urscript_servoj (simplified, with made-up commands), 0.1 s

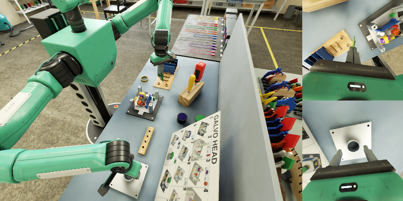R joints 102 77 -107 105 -89 84 -62, 516 -484 47, 0 1 -100, -100 0 0, 70. L joints 120 26 -111 113 -67 75 35, 484 62 154, 0 1 -100, -68 -73 0, 1. Torso joints 568. Base. Camera 668 -586 666, -24 61 -75, 94 33 -3
right: servoj([1.7778, 1.3476, -1.8640, 1.8334, -1.5485, 1.4644, -1.0887])
right: rq_move(93)
left: servoj([2.0990, 0.4551, -1.9389, 1.9691, -1.1701, 1.3023, 0.6153])
left: rq_move(253)
set_torso([0.568])
set_base([0.000, 0.000, 0.0000])

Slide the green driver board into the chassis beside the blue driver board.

right: servoj([1.7797, 1.3479, -1.8628, 1.8343, -1.5472, 1.4668, -1.0881])
left: servoj([2.0539, 0.3379, -1.8750, 1.8955, -1.1701, 1.3158, 0.4017])
left: rq_move(255)
set_torso([0.567])
set_base([0.000, 0.000, -0.0002])
